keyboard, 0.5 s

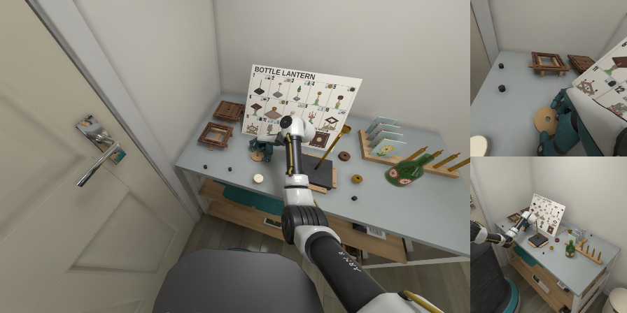R 92 596 437, -31 91 -26, -66 0 75, 31, tips 15 15 110, 15 79 111, 6 44 72, -10 40 64, -21 39 57. Base. Head 4 46. Camera 1320, -1 81 59, 100 1 0

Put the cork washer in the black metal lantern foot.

> d7 r27 w1 e1 x15 thumb 0 2 -2 index 0 -2 -2 middle 0 0 -5 ring 0 1 -4 little 0 1 -1
